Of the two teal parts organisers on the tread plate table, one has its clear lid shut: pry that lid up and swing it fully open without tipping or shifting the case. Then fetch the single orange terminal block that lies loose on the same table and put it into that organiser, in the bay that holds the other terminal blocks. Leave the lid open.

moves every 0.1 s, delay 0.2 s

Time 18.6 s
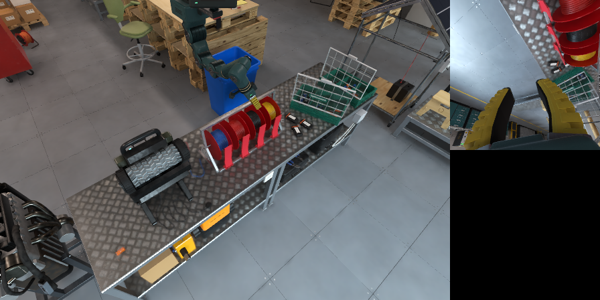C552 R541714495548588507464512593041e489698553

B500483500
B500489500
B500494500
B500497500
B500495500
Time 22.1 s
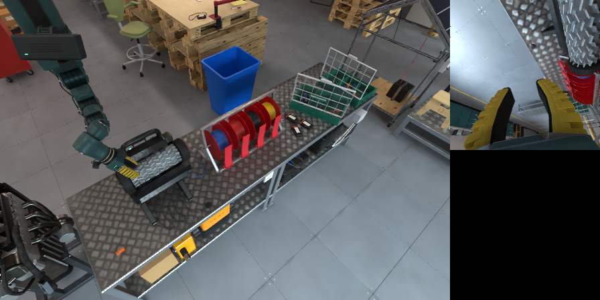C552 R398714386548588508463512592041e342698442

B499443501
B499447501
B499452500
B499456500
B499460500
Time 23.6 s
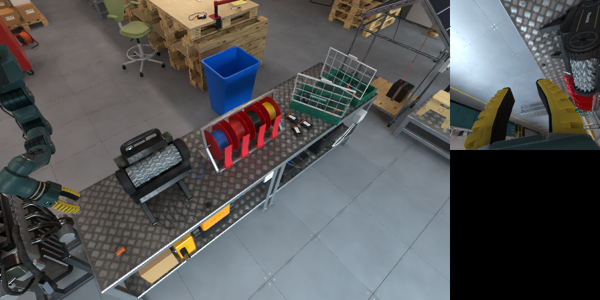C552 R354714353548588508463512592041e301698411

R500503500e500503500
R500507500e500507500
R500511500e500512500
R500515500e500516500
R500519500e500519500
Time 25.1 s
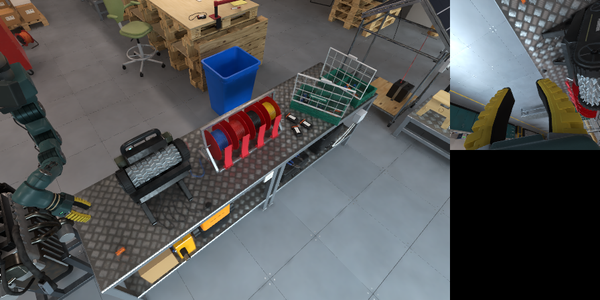C552 R354739353548588508463512592041e301723411

R500517500e500518500
R500517500e500518500
R500518500e500518500
R500518500e500518500
R500518500e500518500
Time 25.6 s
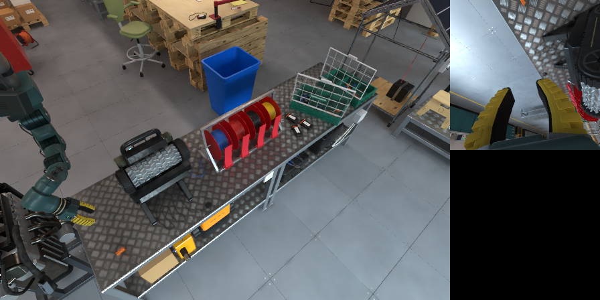C552 R355749353548588508463512592041e301733411

R500518500e500518500
R500517500e500517500
R500516500e500516500
R500515500e500515500
R500516500e500515500
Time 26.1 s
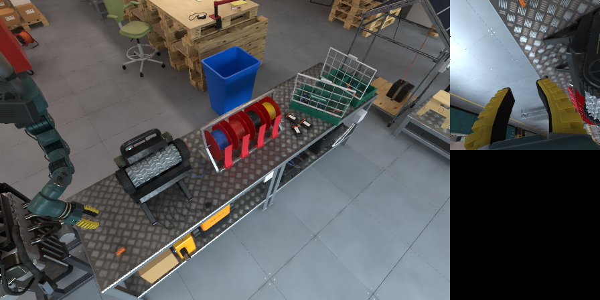C552 R355758353548588508463512592041e301742411

R500516500e500515500
R500514500e500515500
R500515500e500516500
R500516500e500516500
R500516500e500516500
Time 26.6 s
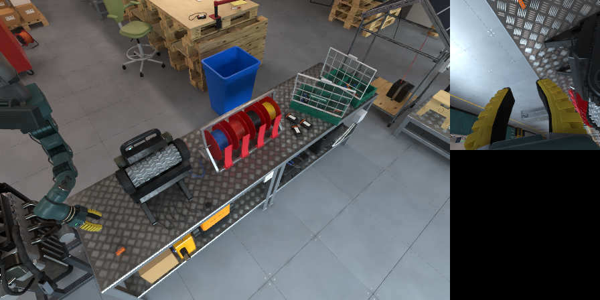C552 R355766353548588508463512592041e301750411

R500516500e500516500
R500516500e500516500
R500515500e500515500
R500513500e500514499
R500514500e500515500
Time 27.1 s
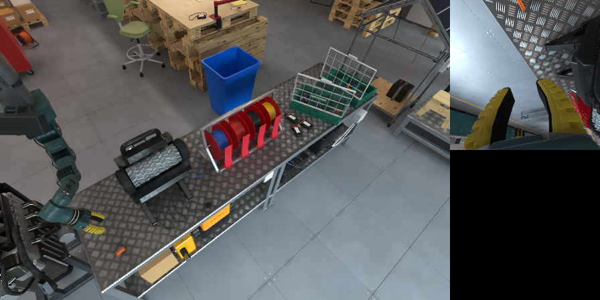C552 R354774353547588508463512592041e301757411

R500516500e500516500
R500516500e500516500
R500515500e500515500
R500515500e500515500
R500515500e500515500
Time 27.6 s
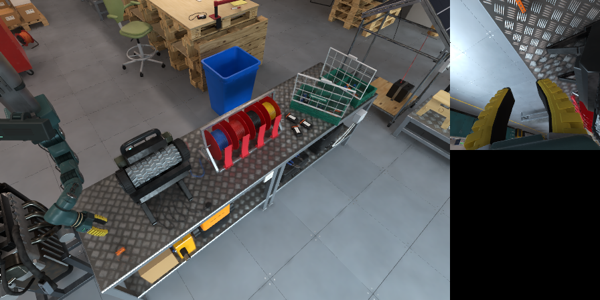C552 R354783353548588508463512592041e301767411

R500515500e500515500
R500515500e500515500
R500515500e500515500
R500515500e500515500
R500514500e500514500
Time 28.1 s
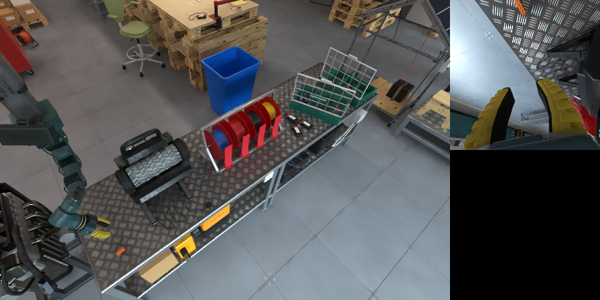C552 R355791353548588508463512592041e301775411

R500511500e500512499
R500508500e501510499
Re501506499
Re501502499
hold
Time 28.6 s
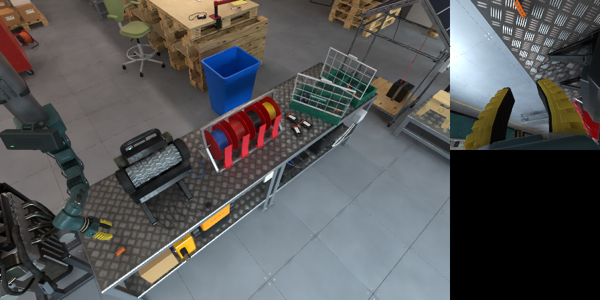C552 R354797353548588508463512592041e301781411

hold
R497514499499499503507
R495528498498498506500
R493540497498498509500
R492545496497498510500
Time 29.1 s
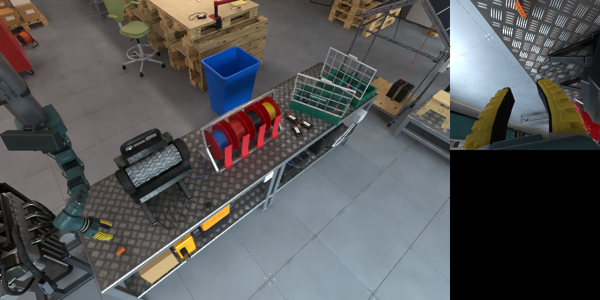C552 R354799353546588508462512592045e301782411

R491549495496497512500
R490550496496497512500
R491549495496497512500
R490549496497497512500
R491548495497497511500
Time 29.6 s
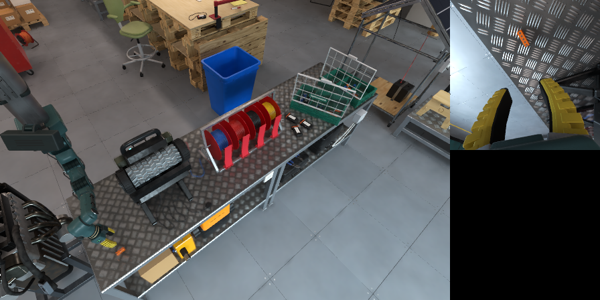C552 R350822351528596505456508589049e303789413

R491547495497497511500
R492545496497497511500
R493538496497498509500
R495528497497498507500
R496518498498499504500
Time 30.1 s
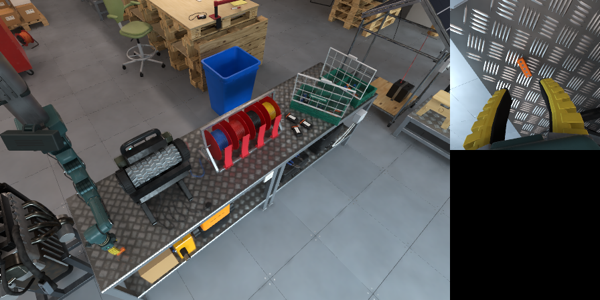C552 R344850348506600502449501586049e306794413

R499509499499500502500
hold
hold
hold
R501503501500495500500
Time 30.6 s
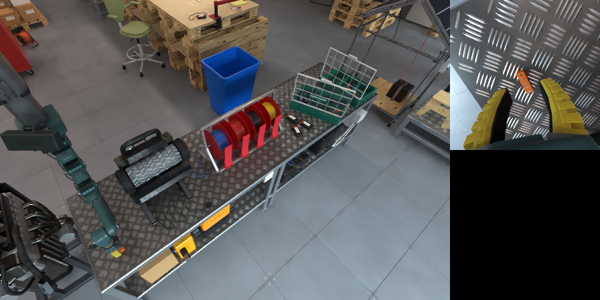C552 R343857348500600500448500585049e307794413

R501507501500490500500
R501513501500489500500
R501518501499490500500
R501519501
R500518501500498500500
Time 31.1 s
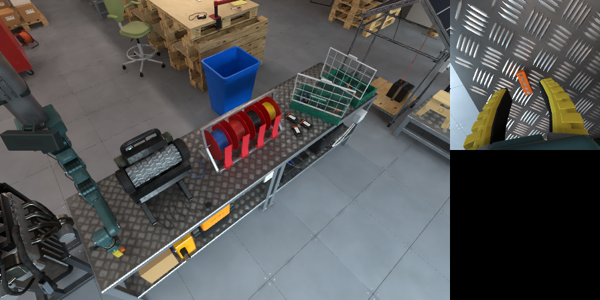C552 R343861348500600500438500578049e308795413

R500514499
R500511499
R500507500
hold
R500500500
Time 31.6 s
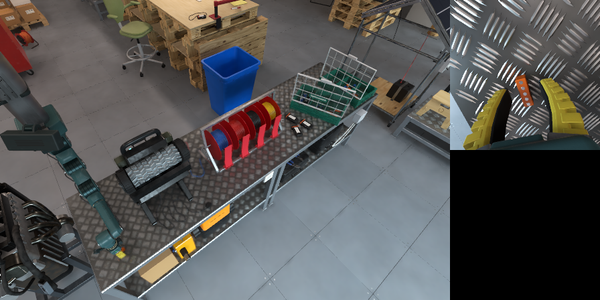C552 R343869348500600500435500576049e309795412

hold
R500500501500500500460
R500500500500500500460
R500500500500500500460
R500500500500500500467
